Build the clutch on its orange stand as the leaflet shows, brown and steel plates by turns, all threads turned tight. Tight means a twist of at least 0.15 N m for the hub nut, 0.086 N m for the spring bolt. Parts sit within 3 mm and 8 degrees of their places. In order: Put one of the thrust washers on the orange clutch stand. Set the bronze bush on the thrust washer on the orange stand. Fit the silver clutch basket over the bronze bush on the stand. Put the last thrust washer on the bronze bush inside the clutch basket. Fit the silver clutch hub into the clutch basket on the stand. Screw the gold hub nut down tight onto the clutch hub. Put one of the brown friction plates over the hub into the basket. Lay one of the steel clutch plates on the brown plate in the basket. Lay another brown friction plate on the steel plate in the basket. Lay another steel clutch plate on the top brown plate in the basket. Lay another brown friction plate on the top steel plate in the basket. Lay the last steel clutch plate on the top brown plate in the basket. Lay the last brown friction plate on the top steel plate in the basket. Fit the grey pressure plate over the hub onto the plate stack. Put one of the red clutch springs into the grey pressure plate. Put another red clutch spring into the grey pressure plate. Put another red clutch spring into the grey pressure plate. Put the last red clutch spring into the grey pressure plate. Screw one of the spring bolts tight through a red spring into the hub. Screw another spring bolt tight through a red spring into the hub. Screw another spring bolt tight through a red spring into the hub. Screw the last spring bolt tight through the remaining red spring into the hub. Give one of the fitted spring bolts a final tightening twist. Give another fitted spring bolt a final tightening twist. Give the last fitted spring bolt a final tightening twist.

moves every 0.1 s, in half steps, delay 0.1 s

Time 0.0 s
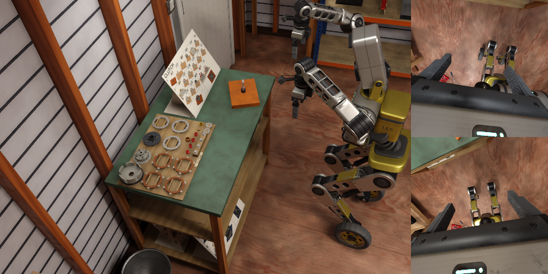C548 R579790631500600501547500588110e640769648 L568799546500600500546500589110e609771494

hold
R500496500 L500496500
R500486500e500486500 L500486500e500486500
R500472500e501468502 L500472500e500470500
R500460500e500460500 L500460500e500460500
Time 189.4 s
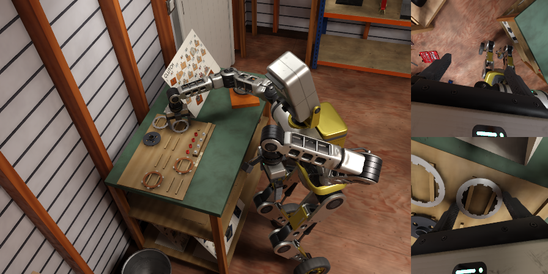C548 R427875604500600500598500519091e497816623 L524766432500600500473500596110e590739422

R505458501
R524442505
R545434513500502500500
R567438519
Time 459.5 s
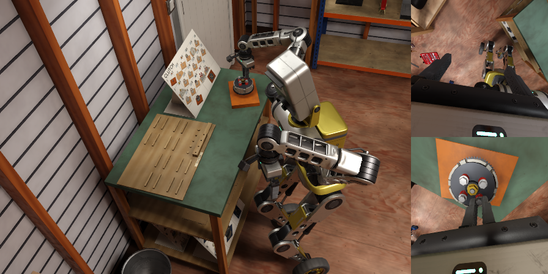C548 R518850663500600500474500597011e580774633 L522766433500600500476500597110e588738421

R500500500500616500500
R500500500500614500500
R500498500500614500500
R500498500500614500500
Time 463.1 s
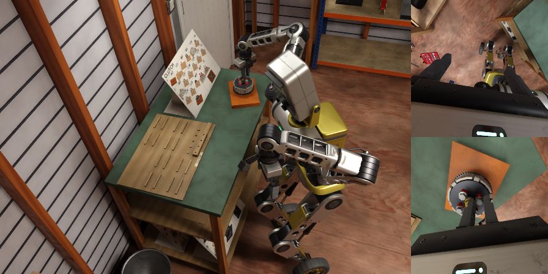C548 R518850663500600500566500575018e577769632 L522766433500600500476500597110e588738421

R499500498500384500500
R499500498499384498500
R500500500499384498500
R500500500498384501500
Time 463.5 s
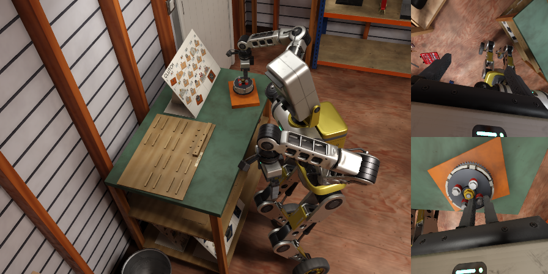C548 R517850663500600500484500599018e579774634 L522766433500600500476500597110e588738421

R501500502498384501500
R501500502500384500500
R500500500500402500500
R499500498500448500500
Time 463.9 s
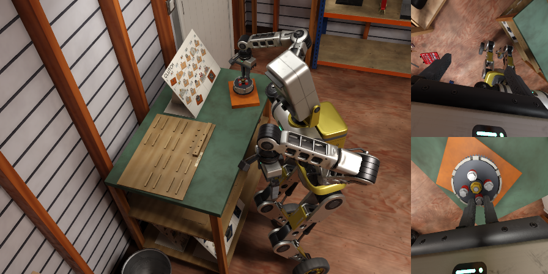C548 R517850663500600500416500555018e581778634 L522766433500600500476500597110e588738421

hold
R500500500
hold
R500500500500500500489
hold
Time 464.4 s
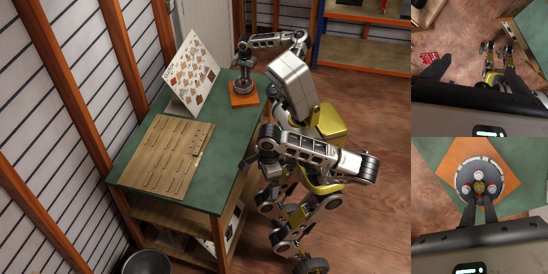C548 R517850663500600500413500550018e581778634 L522766433500600500476500597110e588738421

hold
hold
R500500500500518500500
R500500500500562500496
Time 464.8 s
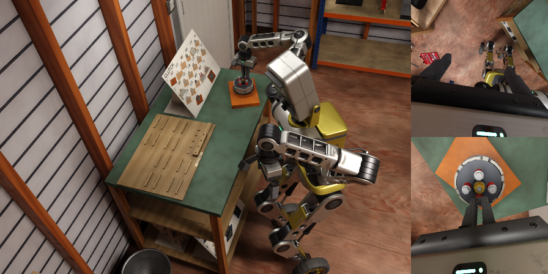C548 R517850663500600500414500551011e581778634 L522766433500600500476500597110e588738421

R500500500500598500500
R500500500500610500500
R500500500502610499500
R500500500502612499500
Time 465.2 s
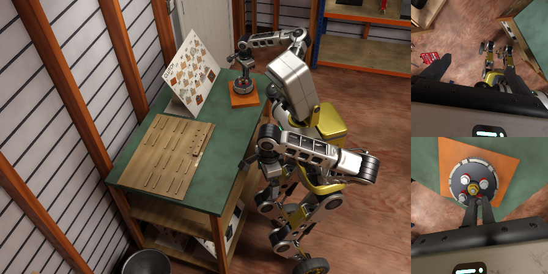C548 R517850663500600500469500595011e579774633 L522766433500600500476500597110e588738421

R500500500500612500500e494484497
R500500500500612500500
R500500500500612500500
R500500500500612500500
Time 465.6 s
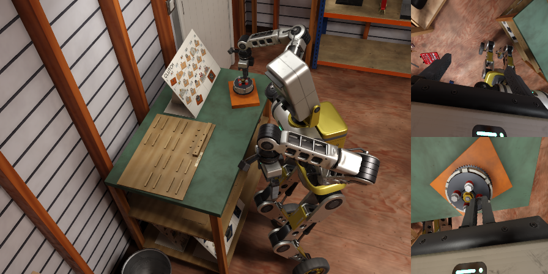C548 R517850663500600500551500586011e577769633 L522766433500600500476500597110e588738421

R500500500500486500500
hold
hold
hold
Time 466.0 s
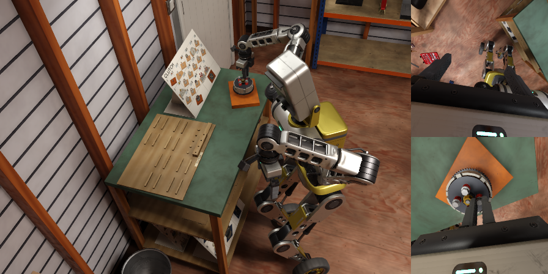C548 R517850663500600500555500584011e577770633 L522766433500600500476500597110e588738421

hold
R500500500500536500500
R500498500500572500500
R500498500500586500500
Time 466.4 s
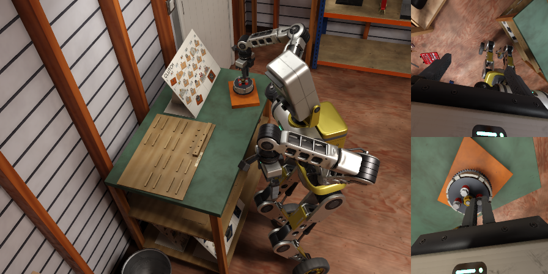C548 R517850663500600500574500567012e577768632 L522766433500600500476500597110e588738421

R500498500500582500500
R500498500500552500500
R500498500500520500500
hold
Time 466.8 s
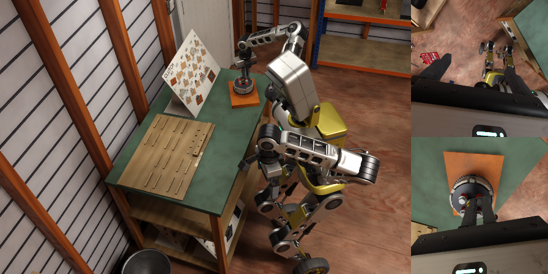C548 R518850663500600500594500533013e575765632 L522766433500600500476500597110e588738421

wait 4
R500496500
hold
hold
R500496500500500500510
R500496500500500500506
hold
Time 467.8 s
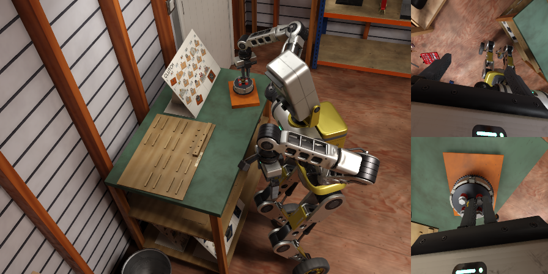C548 R517850663500600500594500533020e575765632 L522766433500600500476500597110e588738421

hold
R500494500500510500500
R502482499502528499500
R495476499502554499500
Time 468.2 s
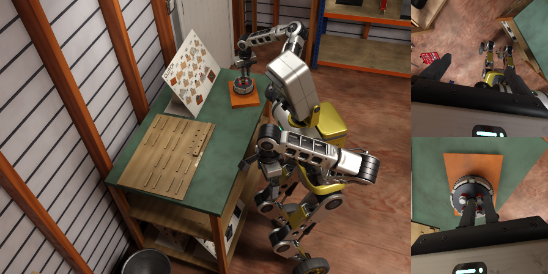C548 R517849663500600500596500527019e575763631 L522766433500600500476500597110e588738421

R483478498500584500500
R471486498500602500500
R466496497500608500500
R468506497501604502500
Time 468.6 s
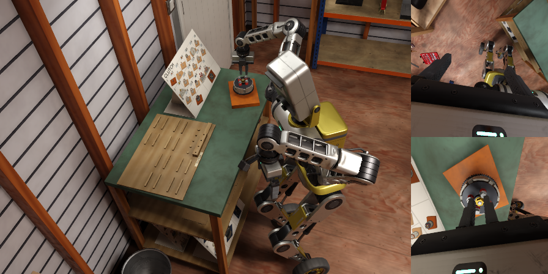C548 R513845663500600500593500463019e567758630 L522766433500600500476500597110e588738421

R477518500501596502500
R488522500500570500500
R496522500500532500500
R500516500500508500500
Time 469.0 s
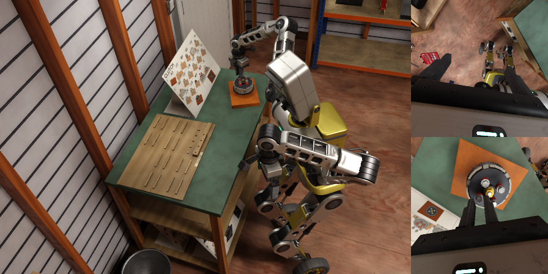C548 R509849662500600500555500417019e561756630 L522766433500600500476500597110e588738421

hold
hold
hold
R500498500500500500482
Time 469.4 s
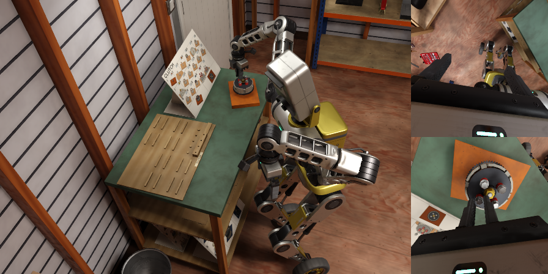C548 R509850662500600500554500416019e560756631 L522766433500600500476500597110e588738421

hold
hold
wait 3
R499500498500452500500
R499500498500402500500
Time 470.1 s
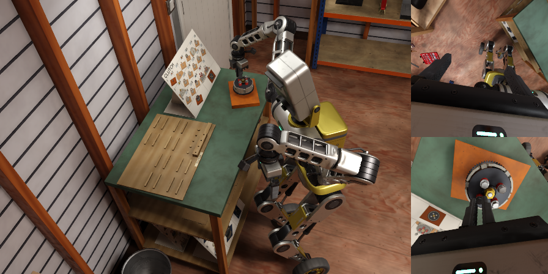C548 R509850662500600500558500418011e562757631 L522766433500600500476500597110e588738421

R499500498500386500500
R499500498500386500500
R499500498498386501500
R499500498497386499500
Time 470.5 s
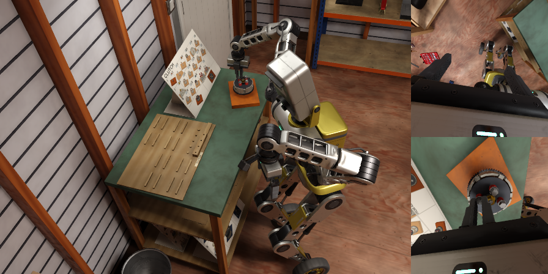C548 R509850663500600501600500490011e567763634 L522766433500600500476500597110e588738421

R499500498499386498500
R499500498500386500500
R501500497500386500500
R501500497499384498500
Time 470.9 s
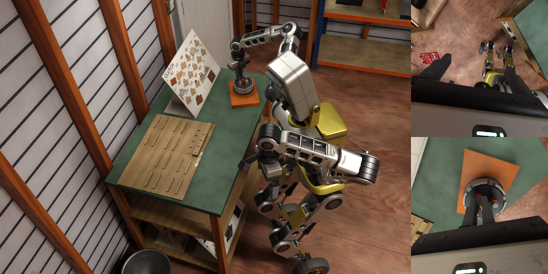C548 R509850663500600501572499570011e571769635 L522766433500600500476500597110e588738421

R501500497497384499500
R499500498497386499500
R499500498500386500500
R501500497500386500500
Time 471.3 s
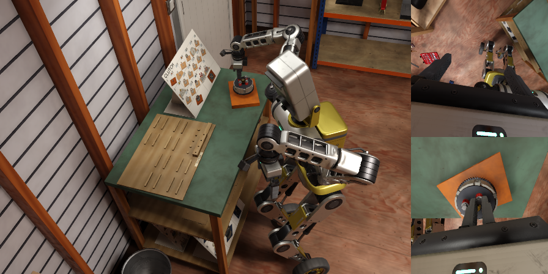C548 R509850663500600501492499600011e573774636 L522766433500600500476500597110e588738421

R501500497500386500500
R501500497499386498500
R501500497499384498500
R501500497497384499500
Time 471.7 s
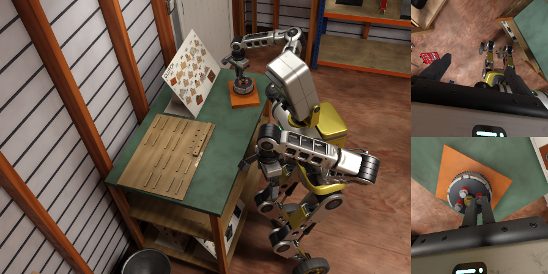C548 R509850663500600501419499558011e575778637 L522766433500600500476500597110e588738421

R501500497497386499500
R501500497497394499500
R501500497500434500500
R501500497500476500500
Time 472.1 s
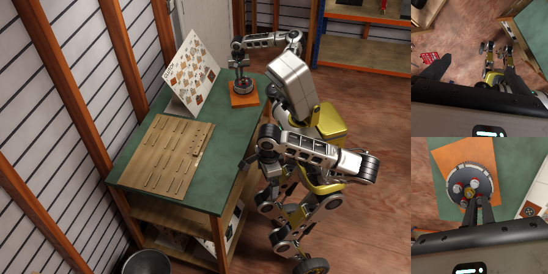C548 R509850663500600501402500482011e575780637 L522766433500600500476500597110e588738421

hold
hold
R499500498500550500500
R499500498500598500500
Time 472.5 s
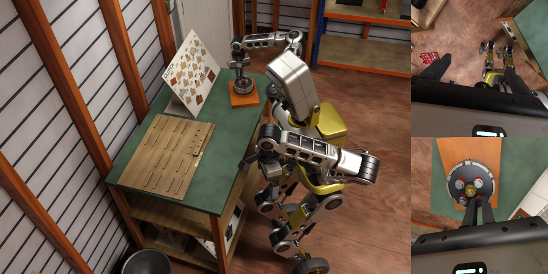C548 R509850663500600501402500482011e575780637 L522766433500600500476500597110e588738421

R501500497500614500500
R501500497500616500500
R501502497500618500500
R501502497500616500500e493490500
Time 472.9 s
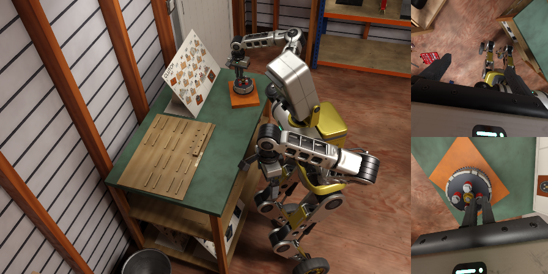C548 R509850663500600501421499562011e574776637 L522766433500600500476500597110e588738421

R501502497500616500500
R501502497500616500500
R501502497500616500500
R501502497500618500500
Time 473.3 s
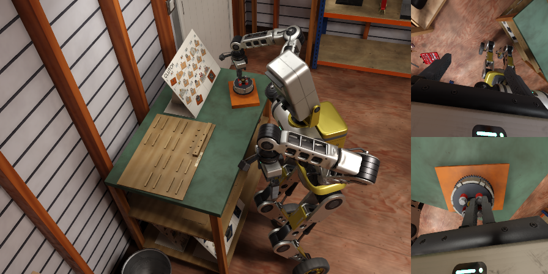C548 R509850663500600501496499600011e572772636 L522766433500600500476500597110e588738421

R501502497500618500500
R501502497500616500500
R501502497500616500500
R501502497500608500500
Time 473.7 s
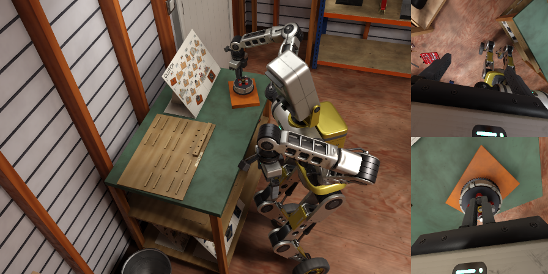C548 R509850663501600501574499567011e569767635 L522766433500600500476500597110e588738421

R501502497500568500500
R501502497498526501500
hold
hold
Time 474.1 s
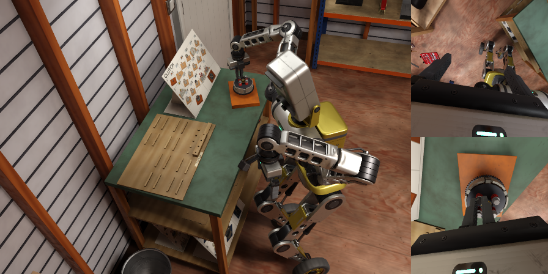C548 R509850663500600500594500533011e568766634 L522766433500600500476500597110e588738421

R501502497499538498500
R501502497500576500500
R501502497500588500500
R499502498500582500500
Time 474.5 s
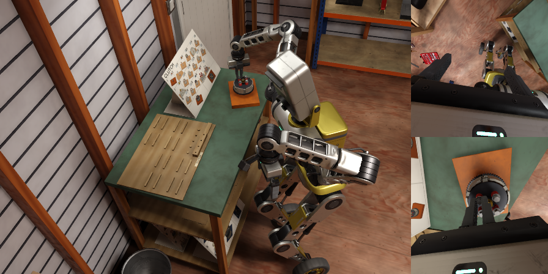C548 R509850662500600500600500498011e566763633 L522766433500600500476500597110e588738421

R499500498500552500500
R499500498500520500500
hold
hold
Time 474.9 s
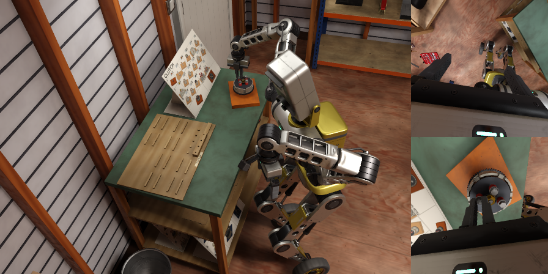C548 R509850662500600500595500467011e565761633 L522766433500600500476500597110e588738421

R499500498500550500500
R499500498500598500500
R499500498500614500500
R499500498500610500500
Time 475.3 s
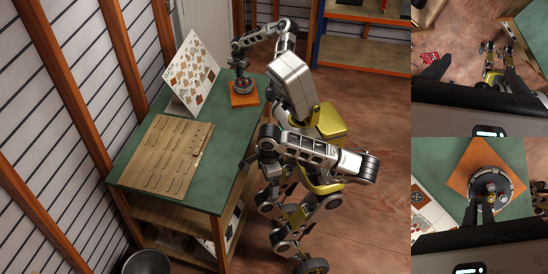C548 R509850662500600500570500428011e562757631 L522766433500600500476500597110e588738421

R499500498500582500500
R499500498500554500500
R499500498500542500500
R500500500500482500500
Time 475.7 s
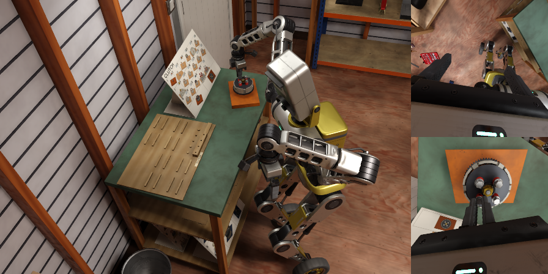C548 R509850662500600500521500402011e558754629 L522766433500600500476500597110e588738421

R500500500500466500500
hold
hold
hold
R500500500500530500500
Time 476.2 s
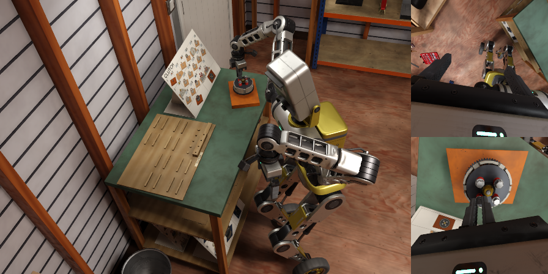C548 R509850662500600500532500405011e559755630 L522766433500600500476500597110e588738421

R500500500500562500500
R500500500500574500500
R500500500500570500500
R500500500500544500500
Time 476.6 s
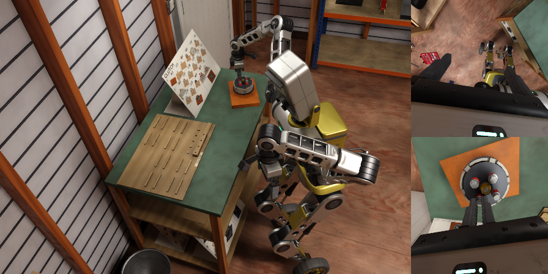C548 R509850662500600500490500401011e555752628 L522766433500600500476500597110e588738421

R500500500500518500500
hold
hold
hold
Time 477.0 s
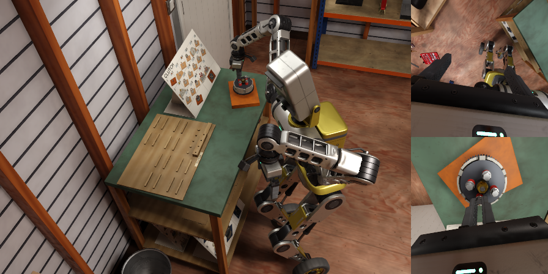C548 R509850662500600500477500403011e554751628 L522766433500600500476500597110e588738421

hold
R500502500
hold
hold
R500502500500500500510
R500502500500500500507
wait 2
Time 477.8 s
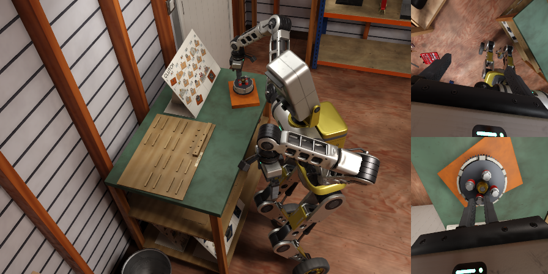C548 R509850662500600500477500403018e554751628 L522766433500600500476500597110e588738421

R500500500500480500500
R500500500500442500500
R500500500500418500500
R500500500500410500500
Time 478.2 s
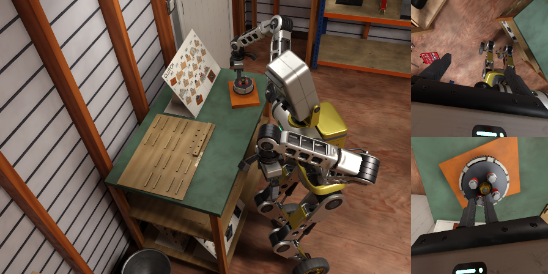C548 R509850662500600500514500401018e558754630 L522766433500600500476500597110e588738421

R502502499499408498500
R502502499499408498500
R501500502500430500500
R500500500500468500500
